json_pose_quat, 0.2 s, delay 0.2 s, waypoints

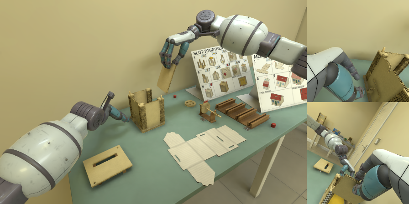R 877 -70 271, -4 42 -91, -2 91 42, 1, tips 22 47 153, 30 68 154, 6 68 155. L 874 174 60, 15 -69 -70, -97 -25 5, 10, tips 21 -37 153, 23 -80 155, 9 -54 93. Base. Camera 209 265 517, 81 -30 -51, -37 -93 -6
{"right": {"position": [0.877, -0.070, 0.271], "rotation": [0.018, 0.015, -0.977, -0.213], "gripper": 0.001, "thumb": [0.022, 0.047, 0.153], "index": [0.030, 0.068, 0.154], "middle": [0.006, 0.068, 0.155]}, "left": {"position": [0.874, 0.174, 0.060], "rotation": [0.251, 0.737, -0.556, 0.291], "gripper": 0.010, "thumb": [0.021, -0.037, 0.153], "index": [0.023, -0.080, 0.155], "middle": [0.009, -0.054, 0.093]}, "base": [0.000, 0.000, 0.000]}

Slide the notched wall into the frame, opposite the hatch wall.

{"right": {"position": [0.890, -0.047, 0.267], "rotation": [0.021, 0.061, -0.973, -0.220], "gripper": 0.000, "thumb": [0.023, 0.062, 0.149], "index": [0.030, 0.058, 0.151], "middle": [0.006, 0.063, 0.152]}, "left": {"position": [0.875, 0.174, 0.060], "rotation": [0.252, 0.736, -0.556, 0.291], "middle": [0.009, -0.054, 0.092]}, "base": [0.000, 0.000, -0.001]}
